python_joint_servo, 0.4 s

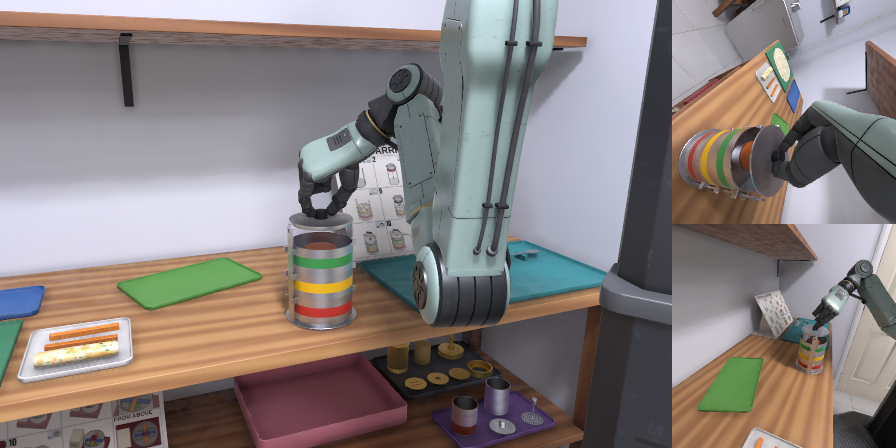R joints 49 1 135 44 -105 -86, 445 -205 209, 41 -33 -85, 64 77 1, 8, tips 20 37 148, 21 75 150, 8 54 76, -14 51 67. Torso joints 737. Base. Camera -114 542 433, 56 -79 -26, -82 -58 1
arm.servo_j([0.850, 0.019, 2.351, 0.761, -1.834, -1.507])
arm.gripper.move(0.008)
arm.move_thumb(0.020, 0.037, 0.148)
arm.move_index(0.021, 0.075, 0.150)
arm.move_middle(0.008, 0.054, 0.076)
arm.move_ring(-0.014, 0.051, 0.067)
torso.move(0.737)
base.move(0.000, 0.000, 0.000)

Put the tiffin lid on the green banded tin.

arm.servo_j([0.851, -0.026, 2.305, 0.747, -1.771, -1.574])
arm.gripper.move(0.000)
arm.move_thumb(0.020, 0.045, 0.146)
arm.move_index(0.022, 0.067, 0.148)
arm.move_middle(0.008, 0.053, 0.076)
arm.move_ring(-0.013, 0.050, 0.068)
